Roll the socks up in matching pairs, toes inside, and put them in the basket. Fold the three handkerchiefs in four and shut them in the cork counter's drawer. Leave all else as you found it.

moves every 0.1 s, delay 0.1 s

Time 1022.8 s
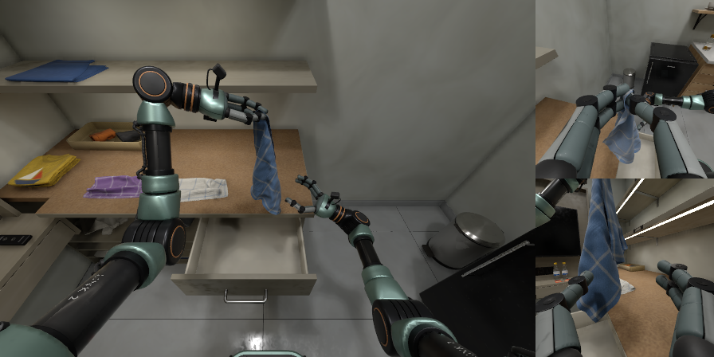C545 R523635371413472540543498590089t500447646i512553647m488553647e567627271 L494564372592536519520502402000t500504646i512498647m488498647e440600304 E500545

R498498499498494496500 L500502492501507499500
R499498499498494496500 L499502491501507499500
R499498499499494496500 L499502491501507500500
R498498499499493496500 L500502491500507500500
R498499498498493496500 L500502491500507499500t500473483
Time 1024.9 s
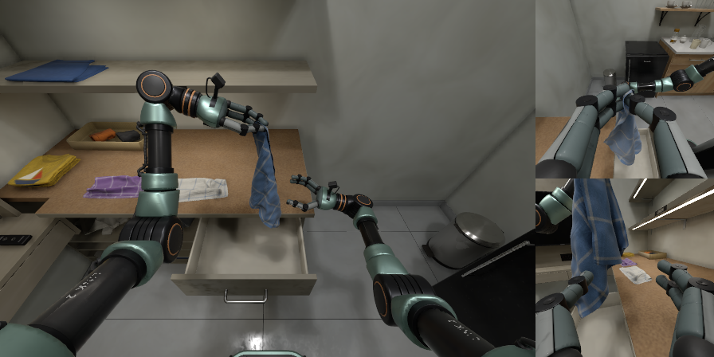C545 R521635371403486521521500598089t500446646i512553647m488553647e569621282 L494567363594534497495503400000t500504646i512498647m488498647e439599305 E500545

hold
hold
hold
hold
hold
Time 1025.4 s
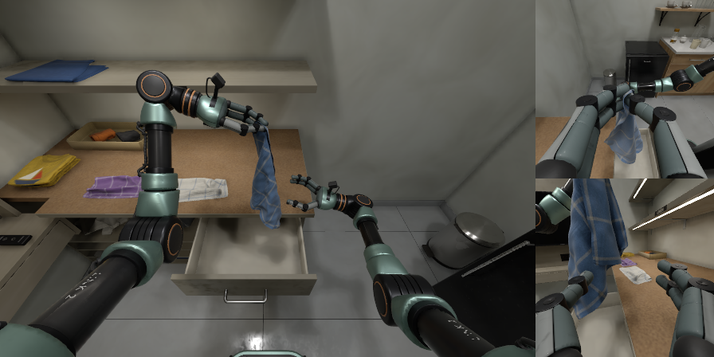C545 R521635370403486521521500598089t500446646i512553647m488553647e569621282 L494567363594534497495503400000t500504646i512498647m488498647e439599305 E500545

hold
hold
hold
hold
hold
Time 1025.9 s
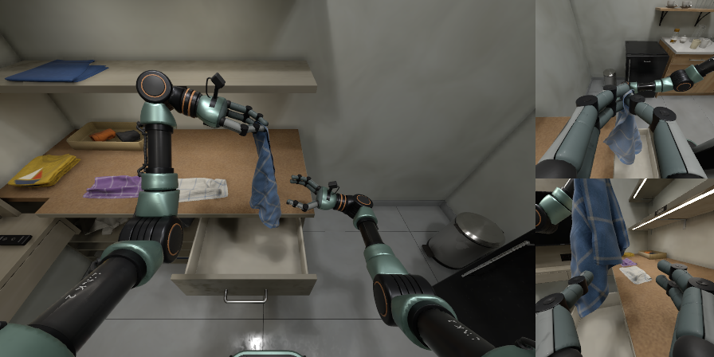C545 R521635370403486521521500598089t500446646i512553647m488553647e569621282 L494567363594534497495503400000t500504646i512498647m488498647e439599305 E500545

hold
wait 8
R498497498
R497496497
R497495496500499500500
R497495496
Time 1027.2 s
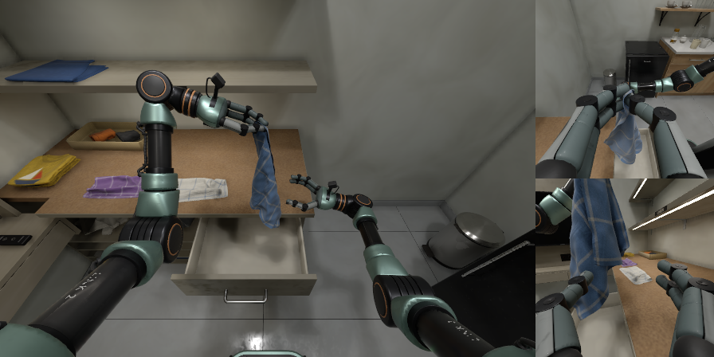C545 R521634370403486521521500598089t500446646i512553647m488553647e569621281 L494567363594534497495503400000t500504646i512498647m488498647e439599305 E500545

R497495496
R497495496
R497495496
R497495496500499500500
R497495496
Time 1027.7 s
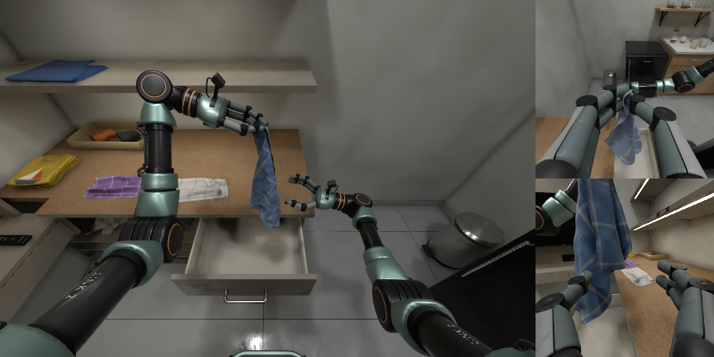C545 R519632369403486520521500598089t500446646i512553647m488553647e569622279 L494567363594534497495503400000t500504646i512498647m488498647e439599305 E500545

R497494496
R496495496
R496495496500499500500
R497495496
R497495496
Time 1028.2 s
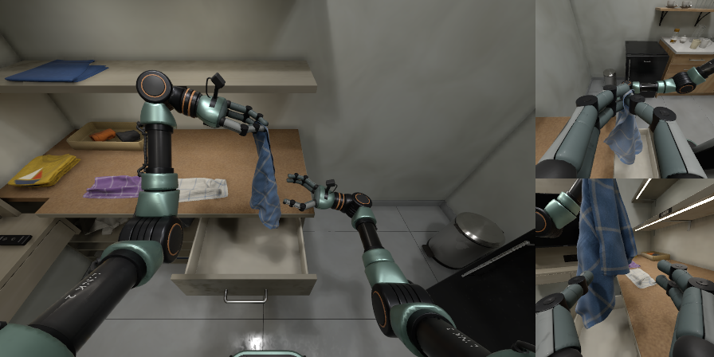C545 R517630367403486519519500598089t500446646i512553647m488553647e568624278 L494567363594534497495503400000t500504646i512498647m488498647e439599305 E500545

R497495496
R497495496
R497495496500499500500
R497495496
hold
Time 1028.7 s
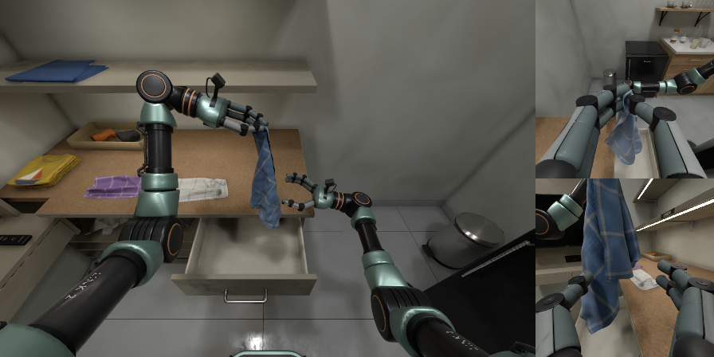C545 R516628366403486518518500598089t500446646i512553647m488553647e567624276 L494567363594534497495503400000t500504646i512498647m488498647e439599305 E500545

hold
hold
R500499497501503501500t500506500i500493500m500493500
R500500496501507502500i500491500m500491500
R500501494501508502500i500496500m500496500
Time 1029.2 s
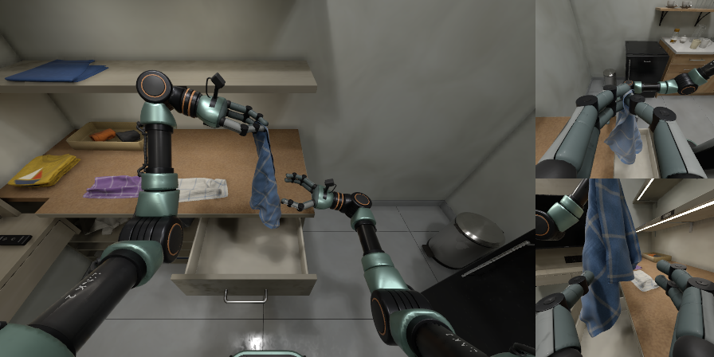C545 R516628365404485522522500597080t500451646i512548647m488548647e567626273 L494567363594534497495503400000t500504646i512498647m488498647e439599305 E500545

R500499494501508502500i500496500m500496500
R499499494501508502500
R499500495501508502500t500501500
R500500495501508502500t500503500
R500500495501508502500i500497500m500497500
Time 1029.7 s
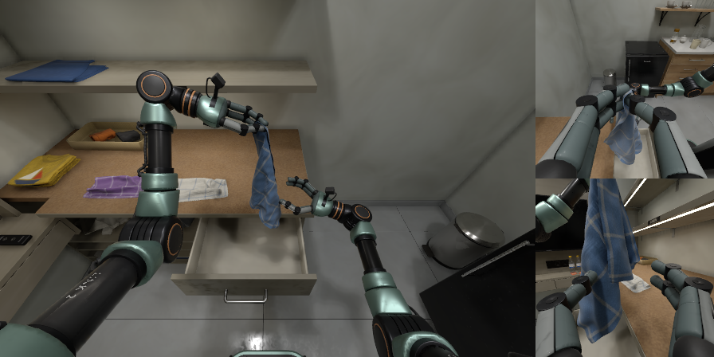C545 R516628363408482534535499594075t500453646i512544647m488544647e566630265 L494567363594534497495503400000t500504646i512498647m488498647e439599305 E500545

R499500495501508502500i500500499m500500499
R499500495501509502500t500503500i500497500m500497500
R500499494501509502500t500500499i500501500m500501500
R500500494501508502500
R500500495501508502500t500499500
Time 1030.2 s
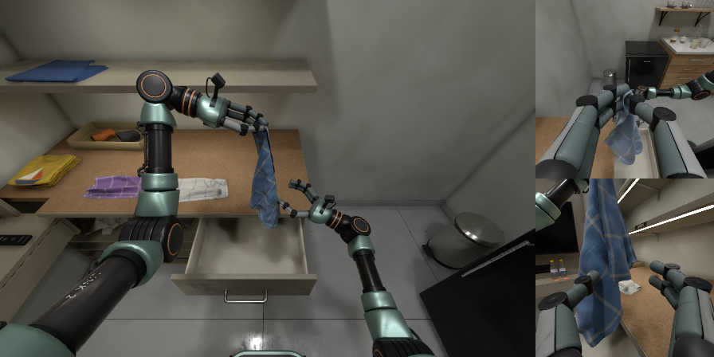C545 R516628361416478549550499586071t500455645i512543647m488543647e564634253 L494567364594534497495503400000t500504646i512498647m488498647e439599305 E500545

R499500496501507502500
R498499497500505502500
R496499499500502501500
R496500500
R496499500
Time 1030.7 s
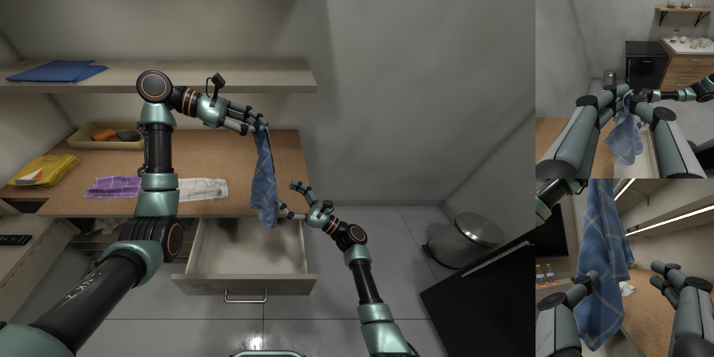C545 R515629361420476555557500582072t500455646i512544647m488544647e561635249 L494567364594534497495503400000t500504646i512498647m488498647e439599305 E500545

R496499500
R495499500
R495499500
R496499500
R496500500
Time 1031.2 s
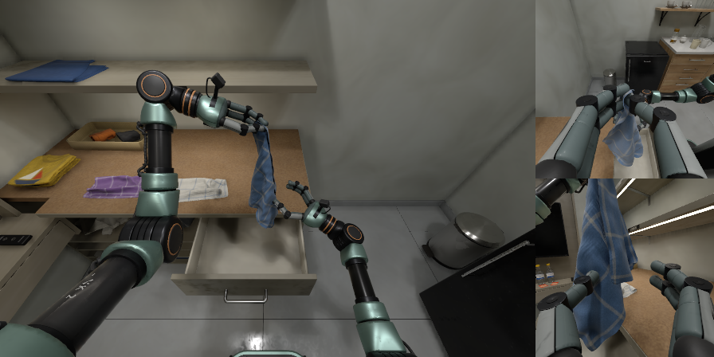C545 R513629361420476555556500583072t500455646i512544647m488544647e559634250 L494567364594534497495503400000t500504646i512498647m488498647e439599305 E500545

R496500499
R496499499
R496499500
R496499500
R496499500
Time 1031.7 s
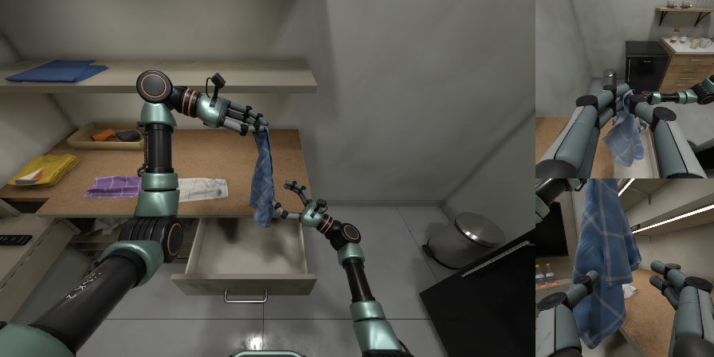C545 R511629362420476555556500583072t500455646i512544647m488544647e557634250 L494567364594534497495503400000t500504646i512498647m488498647e439599305 E500545

R496499500
R496499500
R496499500
R496499500
hold
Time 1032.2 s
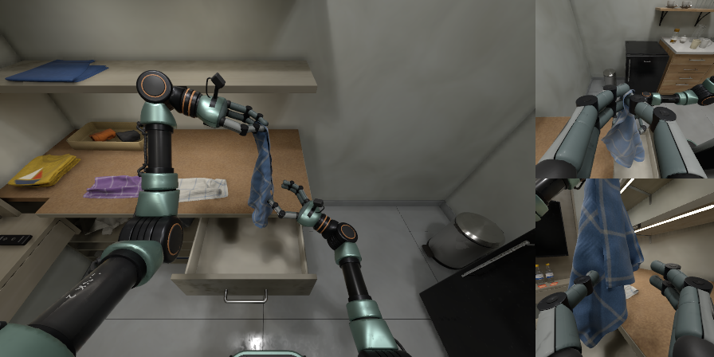C545 R508629362420476555556500583072t500455646i512544647m488544647e555634251 L494567364594534497495503400000t500504646i512498647m488498647e439599305 E500545

R499499499
hold
hold
hold
hold
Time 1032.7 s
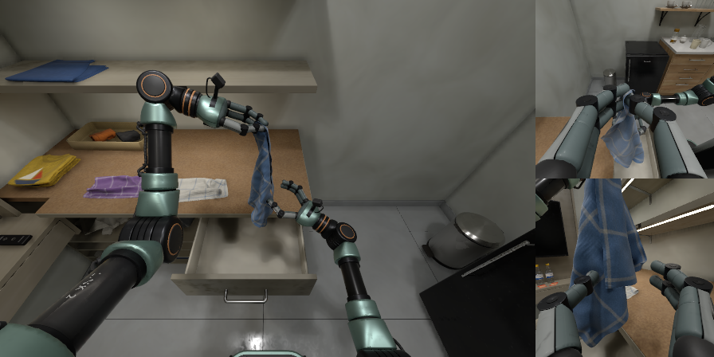C545 R508629362420476555556500583072t500455646i512544647m488544647e555634251 L494567364594534497495503400000t500504646i512498647m488498647e439599305 E500545

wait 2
R499499500
R498499502
R497499503
R497499503
R497499502
R498499502
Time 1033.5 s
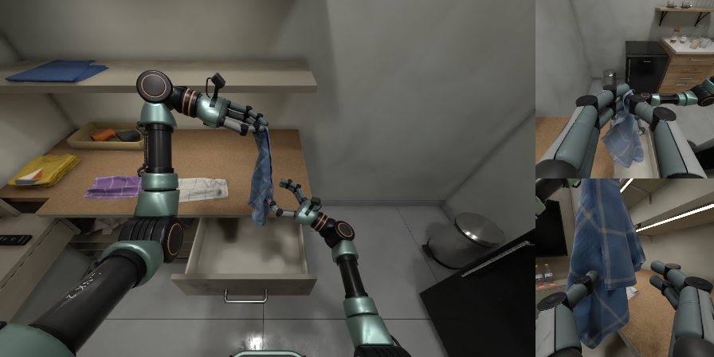C545 R507629364420476555556500583072t500455646i512544647m488544647e554634252 L494567364594534497495503400000t500504646i512498647m488498647e439599305 E500545

R499499503 L500499498
R499499504
R499499504
R500499503
R500499503
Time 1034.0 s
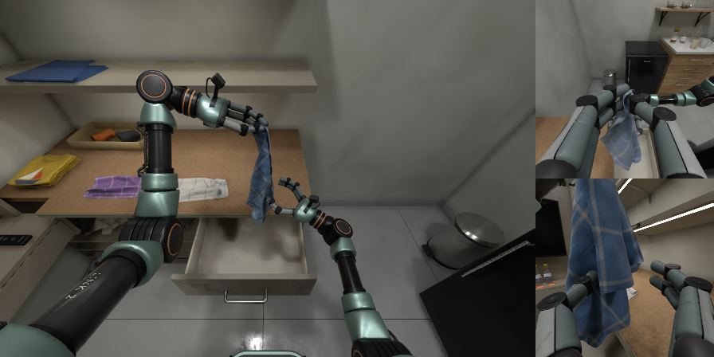C545 R506629366420475555556500583072t500455646i512544647m488544647e554633255 L494567363594534497495503400000t500504646i512498647m488498647e439599305 E500545

R500499503
R500498503
R500498503
R500499504
R500500504
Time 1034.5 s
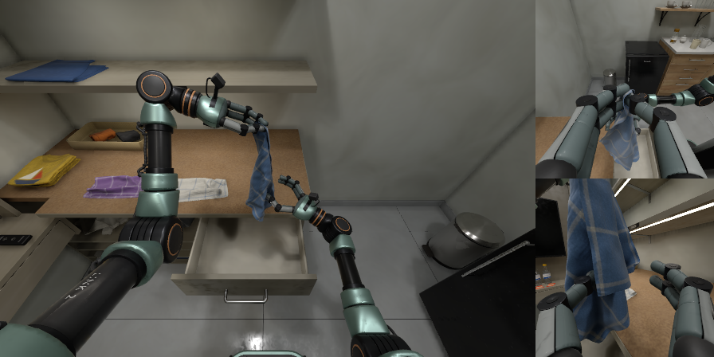C545 R506629368420476555556500583072t500455646i512544647m488544647e554633257 L494567363594534497495503400000t500504646i512498647m488498647e439599305 E500545

R500499503
R500498503
R500498503
R500499503
R500500504
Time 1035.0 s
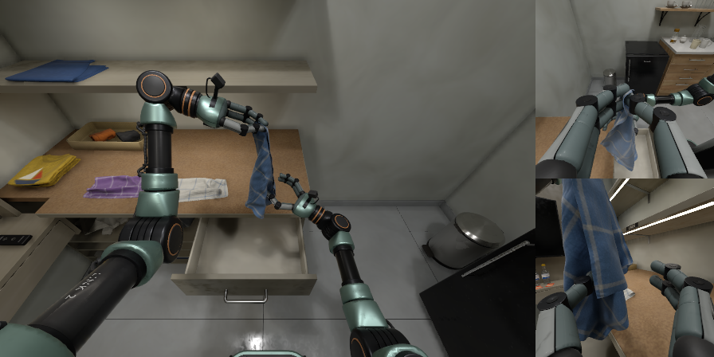C545 R506629371420476555556500583072t500455646i512544647m488544647e554632260 L494567363594534497495503400000t500504646i512498647m488498647e439599305 E500545

R499499503
R500499502
R500499500
hold
hold
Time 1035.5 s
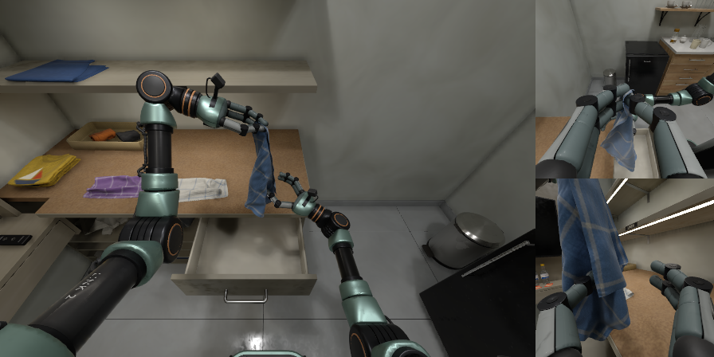C545 R506629372420476555556500583072t500455646i512544647m488544647e554632261 L494567363594534497495503400000t500504646i512498647m488498647e439599305 E500545

hold
hold
hold
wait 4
R500498498t500504500i500496500m500496500
R501498497t500505500i500495500m500495500
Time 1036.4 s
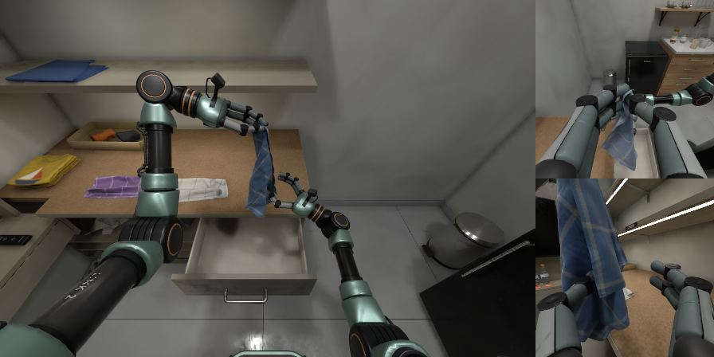C545 R506629372420476555556500583072t500455646i512544647m488544647e554632261 L494567363594534497495503400000t500504646i512498647m488498647e439599305 E500545

R501498496t500505500
R501498497t500505500i500495500m500495500
R501498497t500505500i500495500m500495500
R502498497t500505500i500495500m500495500
R502498497t500505500i500495500m500495500
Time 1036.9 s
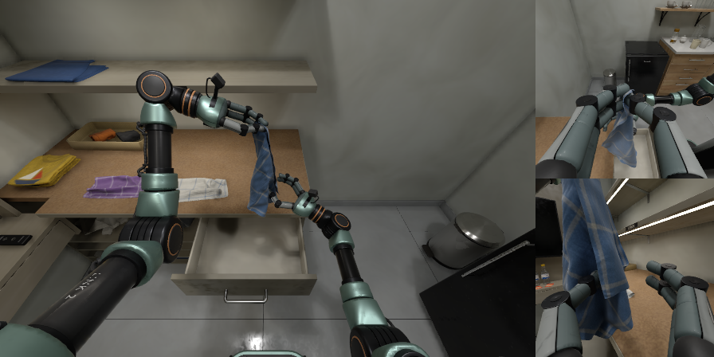C545 R506629371420476555556500583058t500462646i512537647m488537647e554632260 L494567363594534497495503400000t500504646i512498647m488498647e439599305 E500545

R501498497t500505500i500495500m500495500
R501498496t500505500i500495500m500494500
R501498496t500505500i500495500m500494500
R501498497t500505500i500494500m500494500
R501498497t500505500i500494500m500494500
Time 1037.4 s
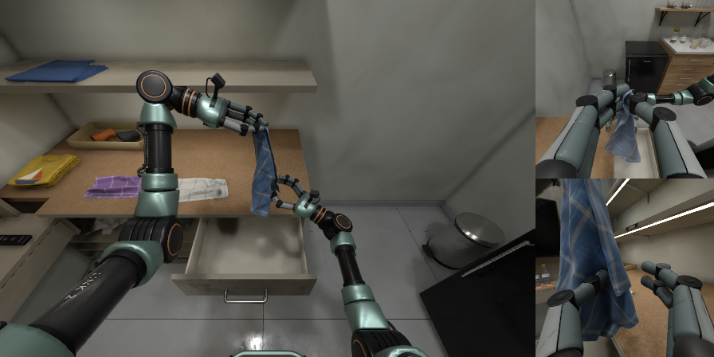C545 R507628370420476555556500583044t500469646i512530647m488529647e554632258 L494567363594534497495503400000t500504646i512498647m488498647e439599305 E500545

Rt500505500i500494500m500494500
Rt500505500i500494500m500494500
Rt500505500i500494500m500494500
Rt500505500i500494500m500494500
Rt500505500i500494500m500494500
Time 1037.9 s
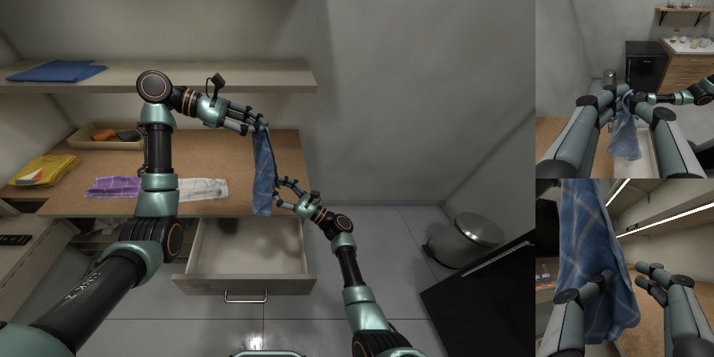C545 R507628369420476555556500583027t500477646i512521647m488521647e555633258 L494567363594534497495503400000t500504646i512498647m488498647e439599305 E500545

Rt500505500i500494500m500494500
Rt500505500i500494500m500494500
R499499498t500505500i500494500m500494500
Rt500505500i500494500m500494500
Rt500505500i500494500m500494500
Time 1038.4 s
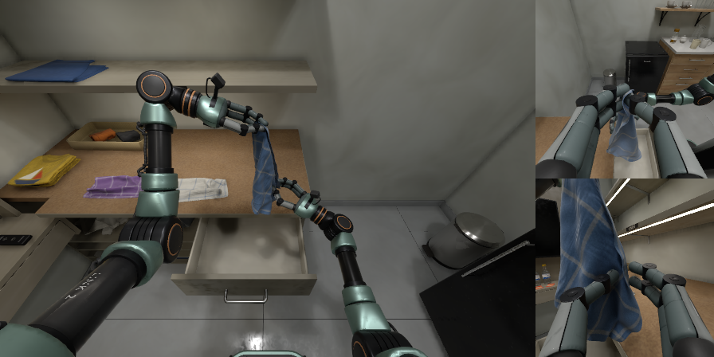C545 R507628369420476555556500583011t500484646i512513647m488512647e554633258 L494567363594534497495503400000t500504646i512498647m488498647e439599305 E500545

Rt500505500i500494500m500494500
Rt500505500i500494500m500494500
Rt500505500i500494499m500493499
Rt500506499i500493499
Rt500503498i500496498m500496498
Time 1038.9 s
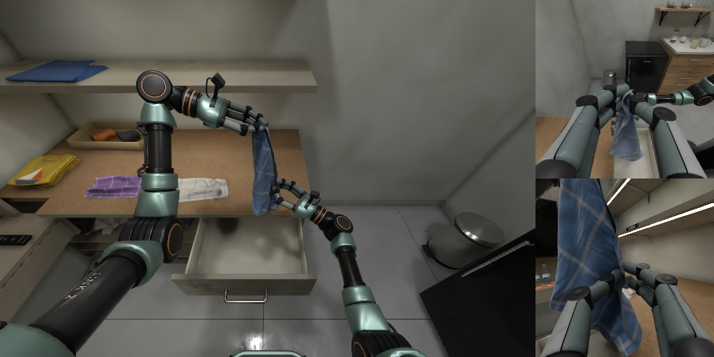C545 R507628369420476555556500583000t500489646i512506648m488506648e554633258 L494567363594534497495503400000t500504646i512498647m488498647e439599305 E500545

Rt500513494i500489495m500489495
Rt500522489i500482491m500481491
Rt500528484i500477488m500477488
R500498498
Rm500478488
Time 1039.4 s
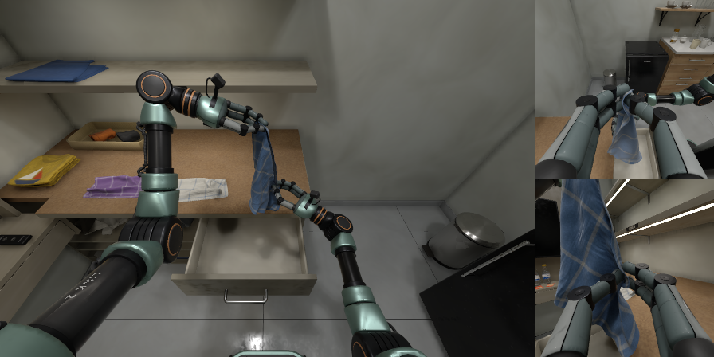C545 R507628369420476555556500583000t500491646i512504647m488503647e554633258 L494567363594534497495503400000t500504646i512498647m488498647e439599305 E500545

Ri500479488
hold
hold
hold
hold
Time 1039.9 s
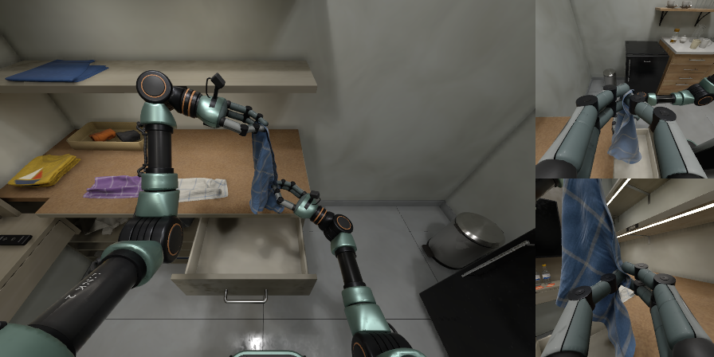C545 R507628369420476555556500583000t500491646i512504647m488503647e554633257 L494567363594534497495503400000t500504646i512498647m488498647e439599305 E500545

hold
hold
hold
hold
hold
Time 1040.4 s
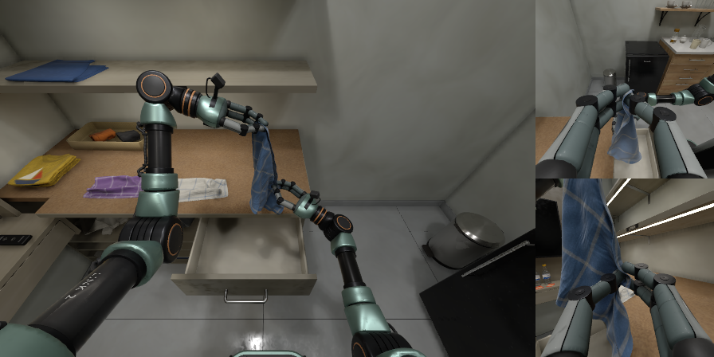C545 R507628369420476555556500583000t500491646i512504647m488503647e554633257 L494567363594534497495503400000t500504646i512498647m488498647e439599305 E500545

hold
hold
hold
hold
R501499499500500499500 L499500499
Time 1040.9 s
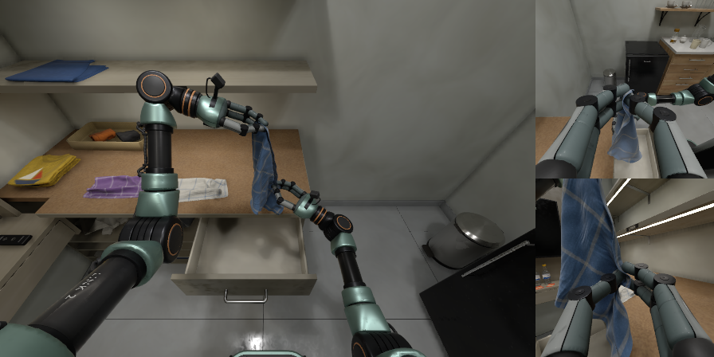C545 R507628369420476555556500583000t500491646i512504647m488503647e554633257 L494567363594534497495503400000t500504646i512498647m488498647e439599305 E500545

R504498499499499496500 L496502499501499500500
R507497498499499493500 L492505498501499501500
R509496498499499491500 L490507498500498501500
R509497497498499491500 L490508498500498501500
R509496498498499491500 L490507498
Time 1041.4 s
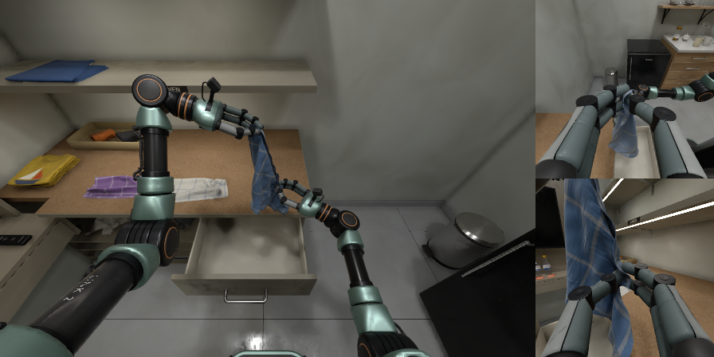C545 R510627369417487554555495584000t500491646i512504647m488503647e558633257 L490570363594535499498503400000t500504646i512498647m488498647e436601303 E500545

R509496498498499491500 L491506498501499501500
R510496498499498490500 L490507498501498502500
R509497498499498491500 L490507498
R510495498498499491500 L490509499500498501500
R510493498498499491500 L489510499500498501500
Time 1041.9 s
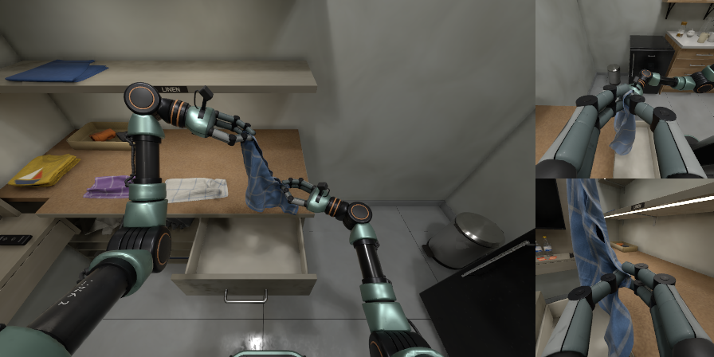C545 R515626368415503552551489585000t500492646i512504647m488503647e564632258 L485575363593537502501504400000t500504646i512498647m488498647e431604301 E500545

R510492498499499491500 L489510499501498502500
R510492497499499491500 L489510499
R510493497498499491500 L490511499500499501500
R510493497498498490500 L489511498500498501500
R510493498498498490500 L489510498501498501500
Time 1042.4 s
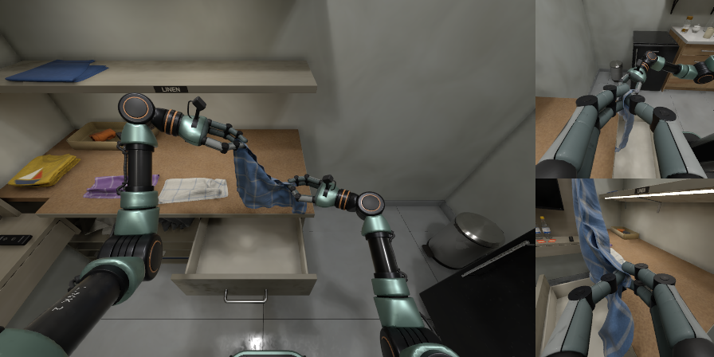C545 R520623367415517550548484586000t500492646i512504647m488503647e569631260 L480580363592539505503505400000t500504646i512498647m488498647e427606299 E500545

R509492498498499491500 L489510499501499501500
R508491498499499492500 L491511499500499501500
R506491497499499492500 L493511499500498501500
R505491497499499492500 L495511499501498501500
R504491498499499493500 L494512499501499502500
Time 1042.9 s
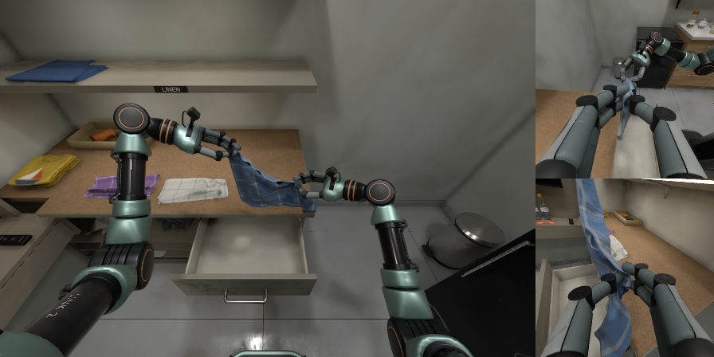C545 R524620366418532548543479588000t500492646i512504647m488503647e573629263 L475586363591541508506505400000t500504646i512498647m488498647e423609295 E500545

R504492498498499493500 L494511499500499502500
R505491498498499493500 L494511499500499501500
R505491497499499493500 L495511499501498501500
R505491497499499492500 L495511499
R504491497499499492500 L495511499500499501500
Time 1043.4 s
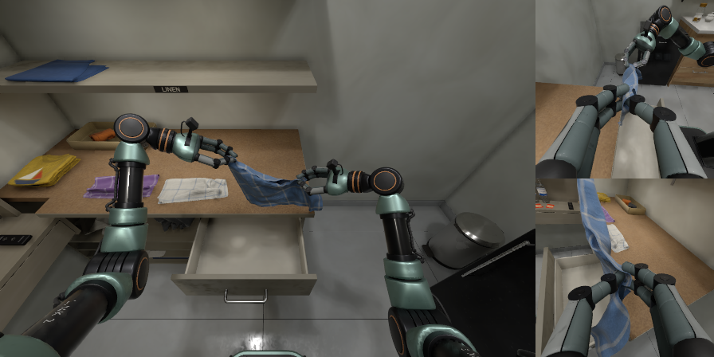C545 R527616365422543545538476589000t500492645i512504647m488503647e575627268 L472593364590543511509507401000t500504646i512498647m488498647e421612292 E500545

R504491498498499492500 L494511499500499501500
R503491498498499492500 L496511499500498501500
R502491498499499491500 L497512499501498501500
R501491497499498491500 L498513499501498501500
R501491497498498491500 L498513498
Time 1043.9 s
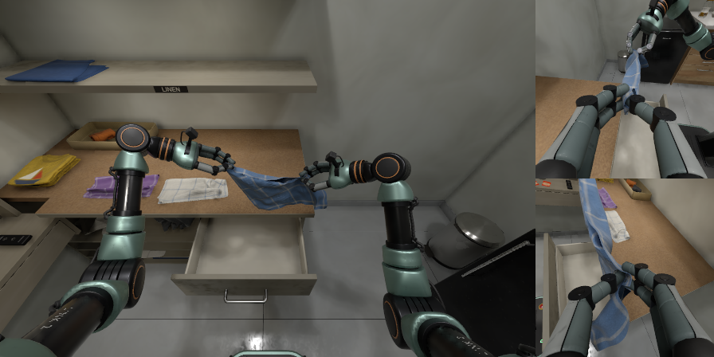C545 R529613365429556543533473590000t500492645i512504647m488503647e573625273 L470599364589544513511507401000t500504646i512498647m488498647e419614288 E500545

R501490497498499491500 L498513498500499502500
R501490498498499490500 L498512499500498502500
R500491498498499490500 L498512499501498501500
R501491498498499491500 L498512499501498501500
R501494497499499495500 L498507499
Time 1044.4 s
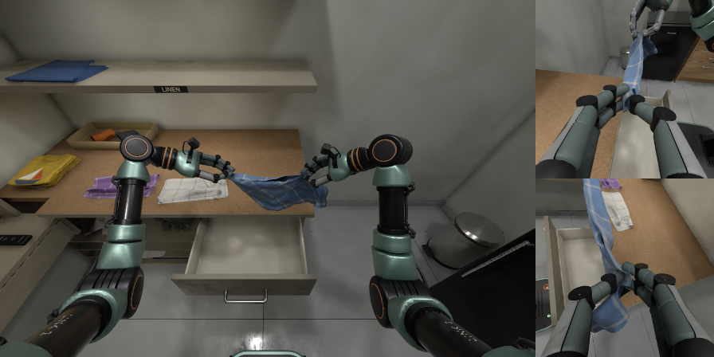C545 R529608364440570538525471592000t500492645i512504647m488503647e566621283 L469607364587546517515508401000t500504646i512498647m488498647e418618284 E500545

hold
hold
hold
hold
hold
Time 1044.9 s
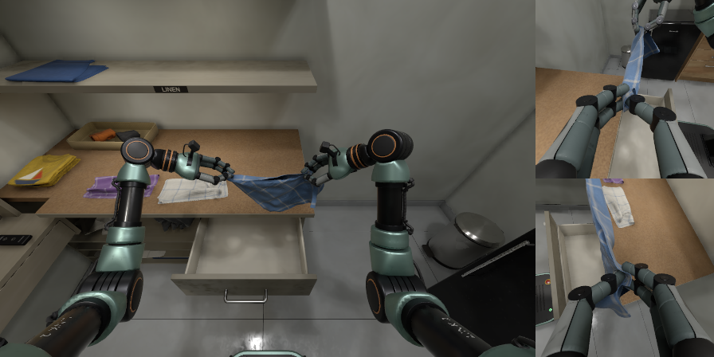C545 R529608364440571538524471593000t500492645i512504647m488503647e566620283 L469608364587546517515508401000t500504646i512498647m488498647e418618283 E500545

hold
R500499499
hold
hold
hold
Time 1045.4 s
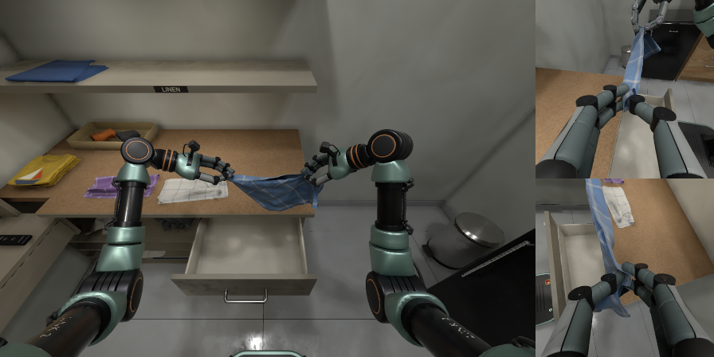C545 R529608364440571538525471593000t500492645i512504647m488503647e566620283 L469608364587546517515508401000t500504646i512498647m488498647e418618283 E500545

hold
hold
hold
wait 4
Rm500508499
hold
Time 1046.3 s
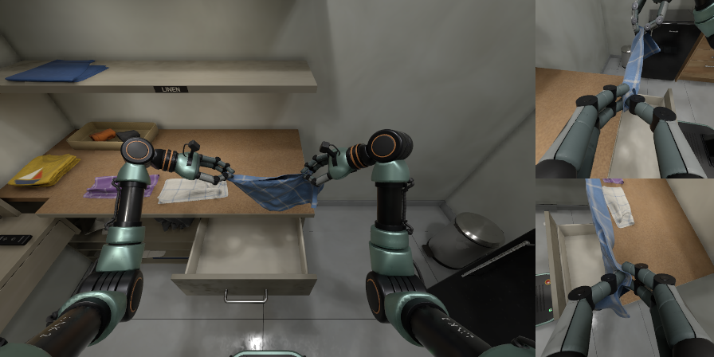C545 R529608364440571538525471593000t500492645i512504647m488503647e566620283 L469608364587546517515508401000t500504646i512498647m488498647e418618283 E500545

Rm500508499
Rm500508499
Rm500509499
Rm500510500
Rm500511500
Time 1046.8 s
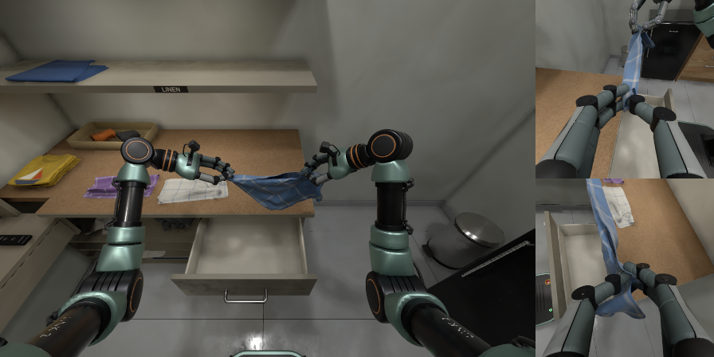C545 R529608364440571538524471593000t500499642i512506648m488517646e566620283 L469608364587546517515508401000t500504646i512498647m488498647e418618283 E500545

Rm500511500
hold
hold
hold
hold
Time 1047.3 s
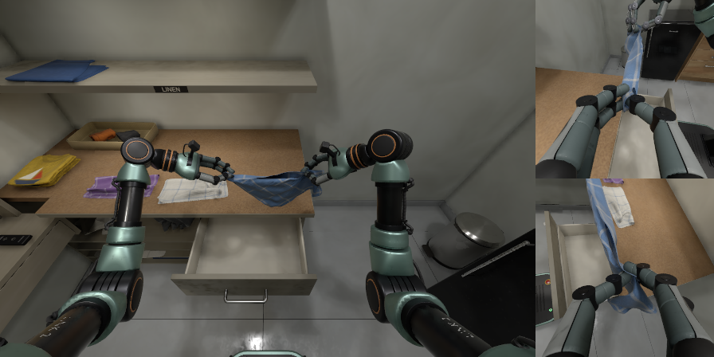C545 R529608364440571538524471593001t500500642i512506648m488530646e566620283 L469608364587546517515508401000t500504646i512498647m488498647e418618283 E500545

hold
hold
R501499499
hold
hold
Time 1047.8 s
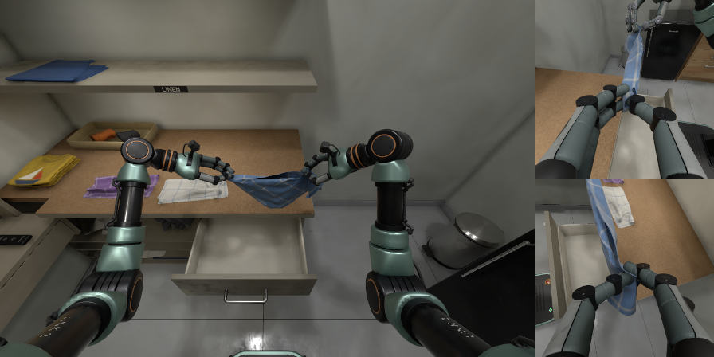C545 R530608364440571538524471593001t500500642i512506648m488531646e566620283 L469608364587546517515508401000t500504646i512498647m488498647e418618283 E500545

hold
hold
hold
hold
hold
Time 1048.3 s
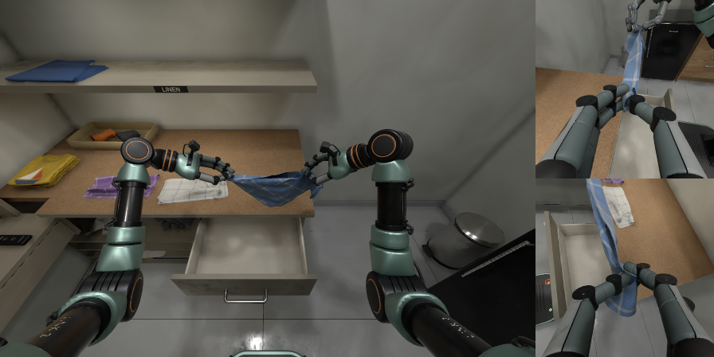C545 R530608364440571538524471593001t500500642i512506648m488531646e566620283 L469608364587546517515508401000t500504646i512498647m488498647e418618283 E500545

hold
hold
hold
hold
hold
